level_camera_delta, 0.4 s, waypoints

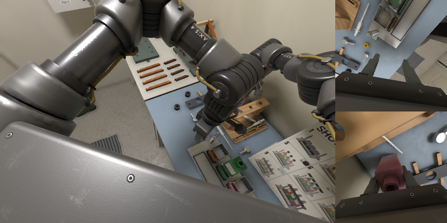R 400 596 465, 0 100 0, -98 0 -20, 52. L 136 486 205, -1 100 0, -71 0 -71, 60. Base. Camera 677, 0 85 53, 100 0 0

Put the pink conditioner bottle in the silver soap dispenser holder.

R498498500500500500497 L498500500 B500500500
